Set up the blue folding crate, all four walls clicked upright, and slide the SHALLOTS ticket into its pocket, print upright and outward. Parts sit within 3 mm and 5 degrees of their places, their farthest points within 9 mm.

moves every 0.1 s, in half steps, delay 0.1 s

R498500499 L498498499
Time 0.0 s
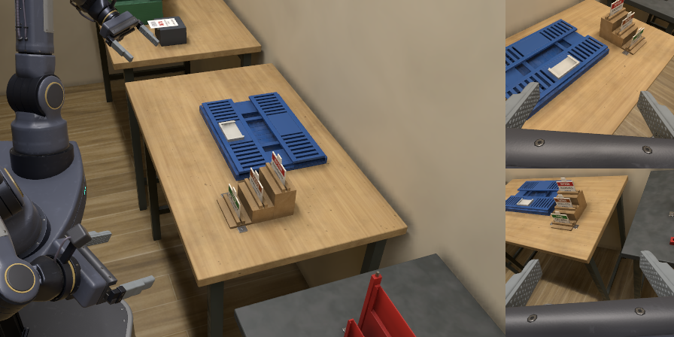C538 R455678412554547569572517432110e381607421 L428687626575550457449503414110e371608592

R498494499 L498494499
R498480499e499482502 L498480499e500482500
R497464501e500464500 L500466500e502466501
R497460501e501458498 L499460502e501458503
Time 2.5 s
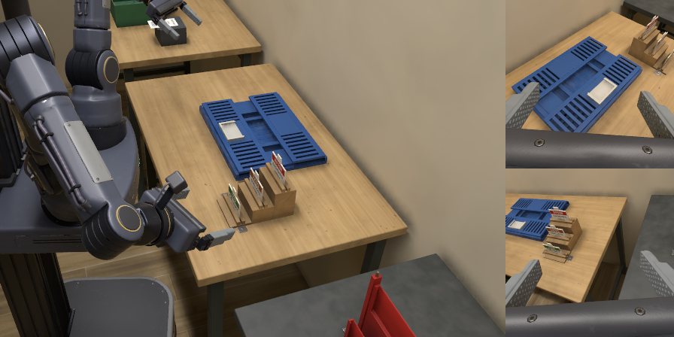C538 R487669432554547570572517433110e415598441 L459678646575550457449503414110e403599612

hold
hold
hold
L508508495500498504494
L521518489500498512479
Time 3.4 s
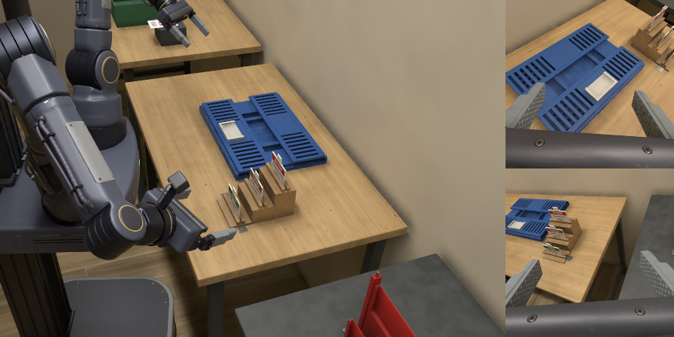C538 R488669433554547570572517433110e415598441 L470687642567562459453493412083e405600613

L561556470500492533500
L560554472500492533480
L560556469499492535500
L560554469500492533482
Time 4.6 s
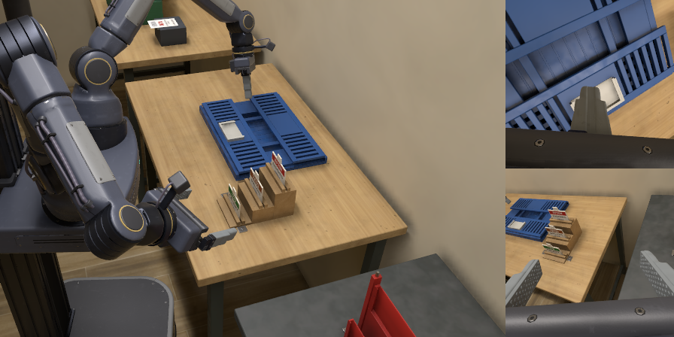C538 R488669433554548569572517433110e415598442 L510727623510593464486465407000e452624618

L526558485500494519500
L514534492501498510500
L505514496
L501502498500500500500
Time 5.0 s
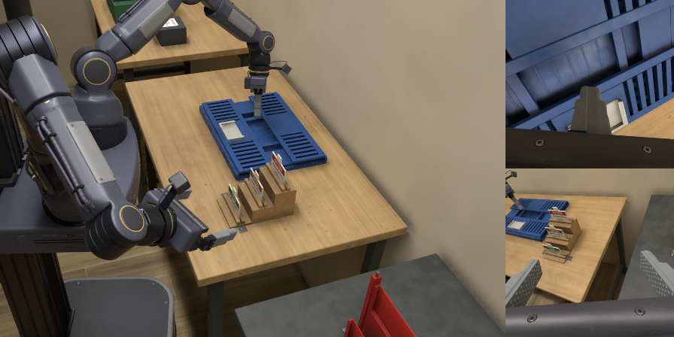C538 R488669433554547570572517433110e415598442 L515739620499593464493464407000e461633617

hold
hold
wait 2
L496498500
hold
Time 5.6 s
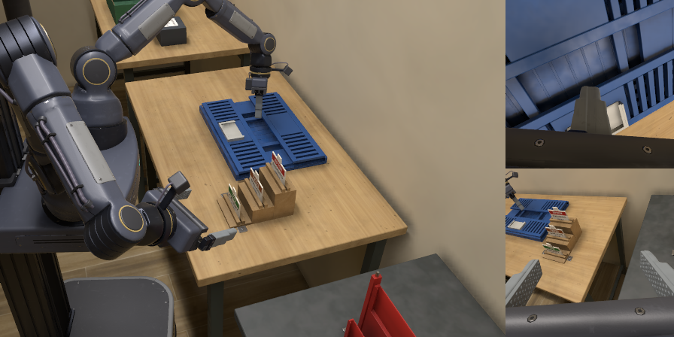C538 R488669433554547570572517433110e415598442 L515739620499593464494464407000e461632617

hold
hold
L497508501497500508500
L496520500497500517500
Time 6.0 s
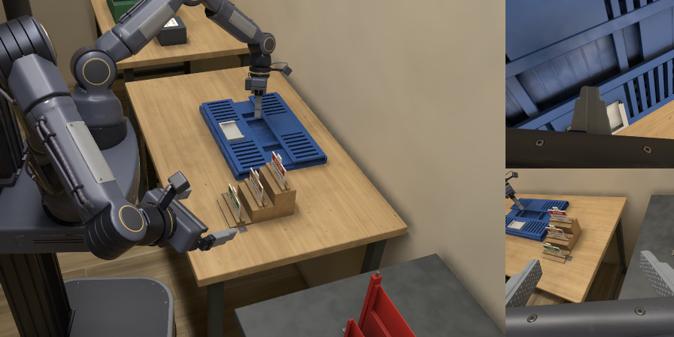C538 R488669432554547570572517433110e415598442 L515739620497593463494463407000e462634617

L495534497495500527500
L495542497493500531500
L492548497493500526500
L489546498497500517500
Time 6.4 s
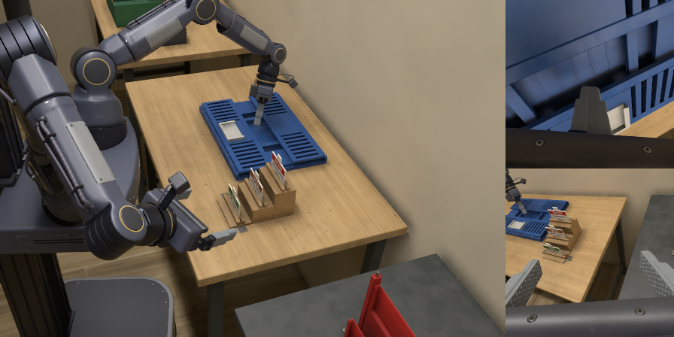C538 R488669433554548570572517433110e415598442 L514748619479588458502458409000e471649616

L488532497499500506500
L488516497499500502500
L492496497
L494476499
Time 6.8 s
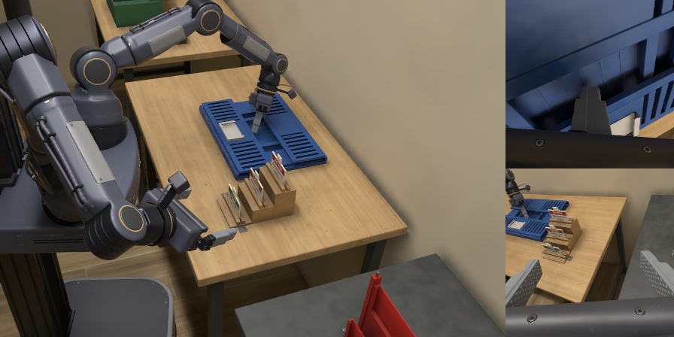C538 R488669433554547570572517433110e415598442 L512752619476587458504457410000e472652616

L490456496
L483442494
L470432491e471438501
L459430486
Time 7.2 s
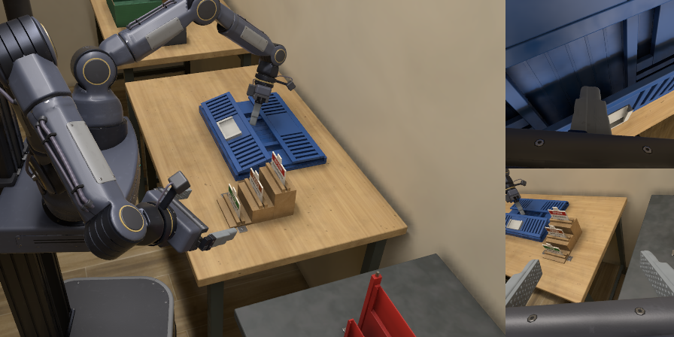C538 R488669433554547570572517433110e415598442 L509741618476587458504457410000e467641616

L447436483
L437444479
L434458477
L434468477
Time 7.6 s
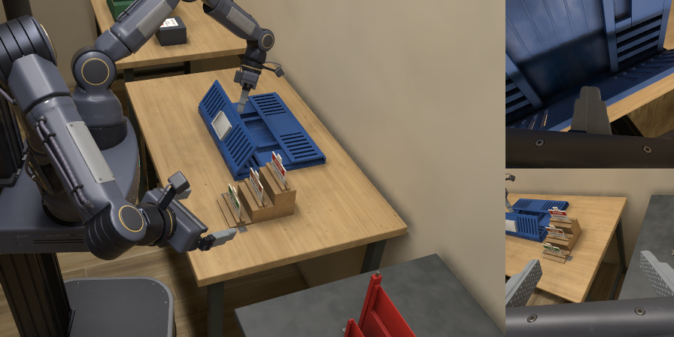C538 R488669433554547570572517433110e415598442 L496729613476587458504457410000e457625614

L448482481
L464490487500500500500
L489496498503500495500
L515498507505498489500
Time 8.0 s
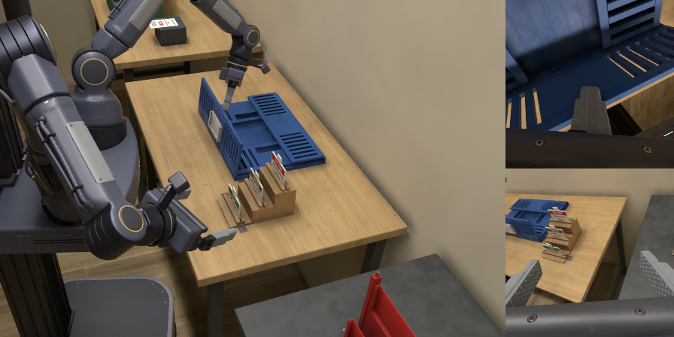C538 R488669432554547570572517433110e415598442 L489726610478588459503458409000e452619613

L538500515508496479500
L555502521513494472500
L562504522515492469500
L565508524515492465500
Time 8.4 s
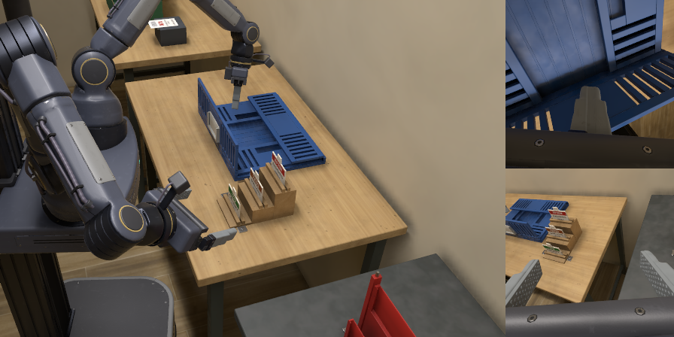C538 R488669433554547570572517433110e415598442 L500727614496594466500466406000e450617612

L565516524515492465500
L562528525516492467500
L562544525516492467500
L559554523514492466500
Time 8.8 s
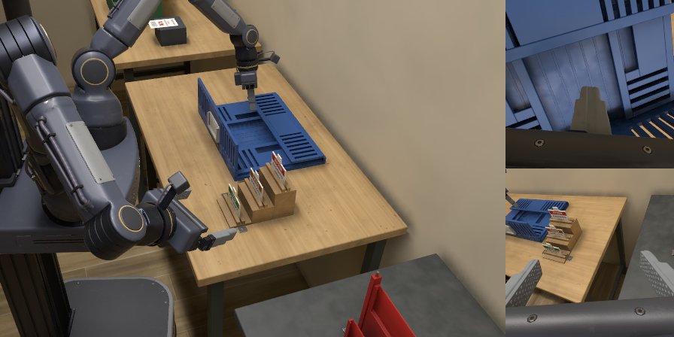C538 R488669432554547570572517433110e415598442 L514734620522595478499478402000e452620614

L543544518512494474500
L526530512508496484500
L511514505
L502502501
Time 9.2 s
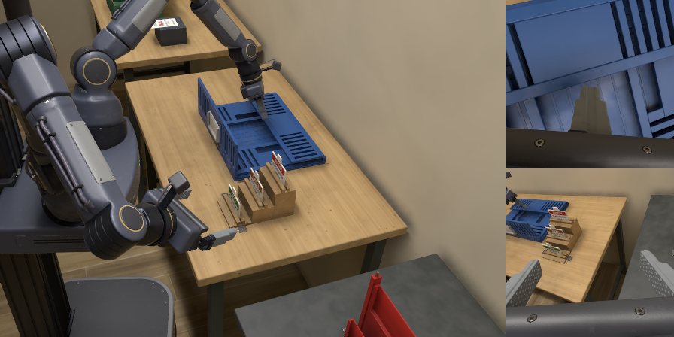C538 R488669433554547570572517433110e415598442 L521741623535593485499484401000e454625618

hold
hold
hold
L498508499503500492500
L497518498505498484500
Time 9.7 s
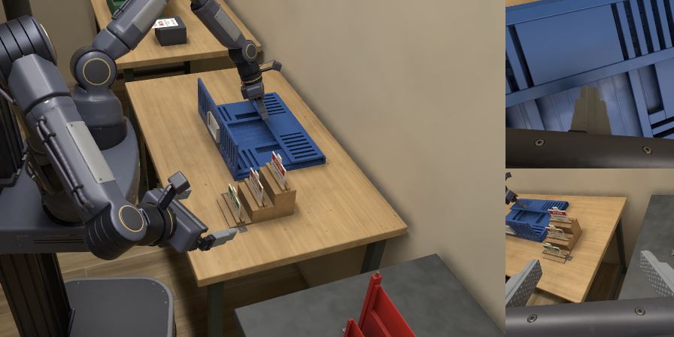C538 R488669432554547570572517433110e415598442 L521742622537592486499485401000e454625619

L492528497509496478500
L492534497511496471500
L496540500510496476500
L501538503507498485500
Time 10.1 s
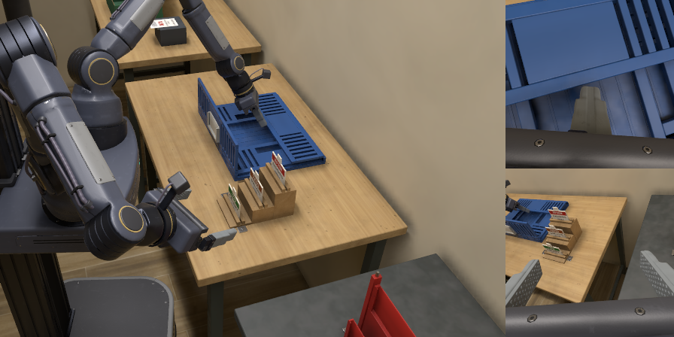C538 R488669433554547570572517433110e415598442 L520750622554584494500493400000e448633631

L507528500503500492500
L508516503
L506494501
L503474502
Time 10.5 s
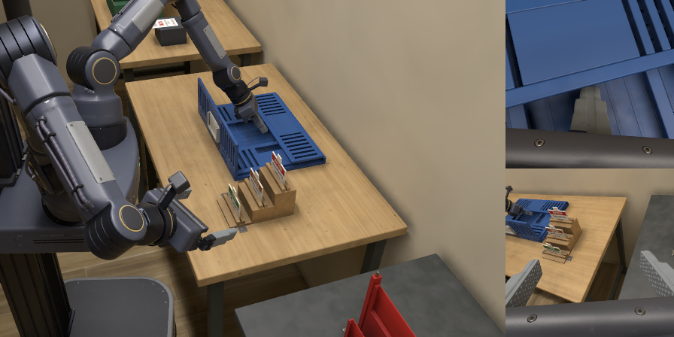C538 R488669433554547570572517433110e415598442 L522753622555583495500494400000e448638635

L508454503
L514442504
L525434509
L536430513
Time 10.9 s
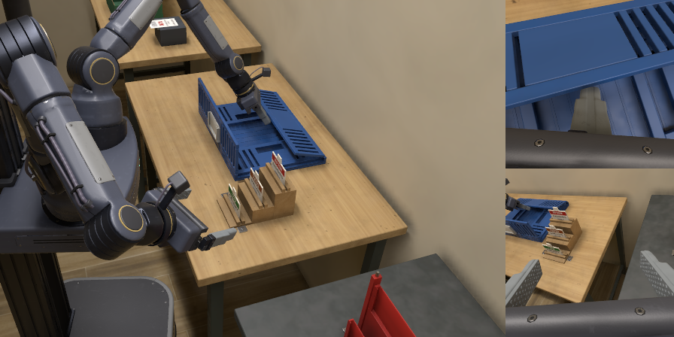C538 R488669433554547570572517433110e415598442 L525742624555583495500494400000e448629628

L550434518
L558440520e521480459
L563454521e526498469
L562468522
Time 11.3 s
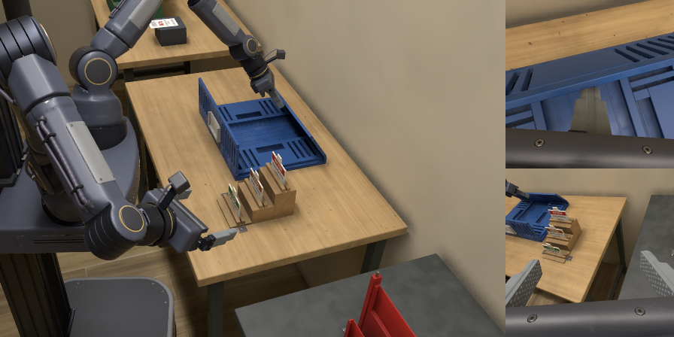C538 R488669433554547570572517433110e415598441 L538729628555583495500494400000e452624619

L550480518
L533488511500500500510
L508498495500496500507
L487504480498492499516
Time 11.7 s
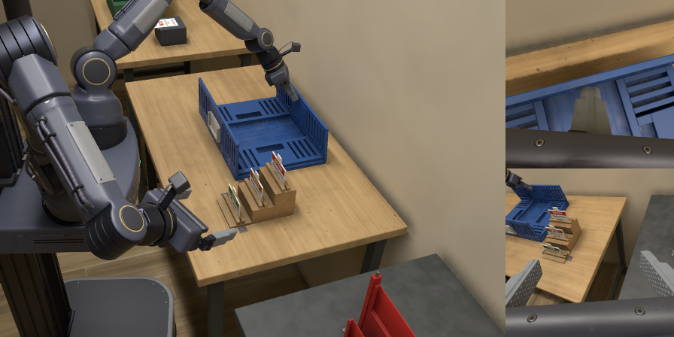C538 R488669433554547570572517433110e415598442 L545727630555583495501494400000e457626616

L469510459498486499500
L458516443497482501527
L451522431496480502500
L449528428496478502526
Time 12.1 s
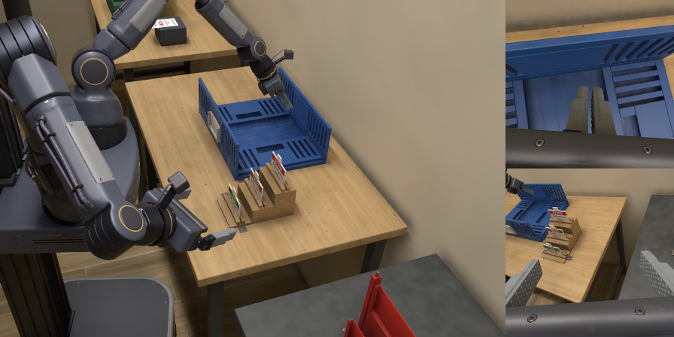C538 R488669432554547570572517433110e415598442 L537731618555584500513491401015e456621610

L454536434497480501500
L464544444497484501500
L473538460497488501500
L484526473497494501500
